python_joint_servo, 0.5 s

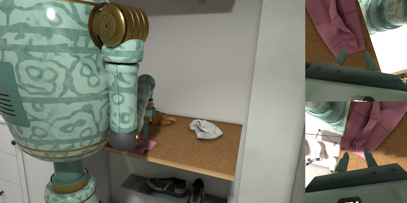R joints 3 -4 -27 116 106 161 0, 308 -90 68, 0 1 -100, 71 70 1, 46. L joints 16 25 -52 124 84 -144 4, 264 110 68, 0 0 -100, -91 42 0, 50. Torso joints 459. Base. Camera -384 -652 440, 77 58 -25, 60 -80 1
right.servo_j([0.052, -0.066, -0.465, 2.017, 1.849, 2.805, -0.006])
right.gripper.move(0.046)
left.servo_j([0.276, 0.428, -0.904, 2.171, 1.469, -2.505, 0.070])
left.gripper.move(0.050)
torso.move(0.459)
base.move(0.000, 0.000, 0.000)

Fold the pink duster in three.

right.servo_j([0.054, -0.055, -0.469, 2.008, 1.901, 2.757, 0.370])
left.servo_j([0.241, 0.414, -0.871, 2.169, 1.439, -2.510, 0.395])
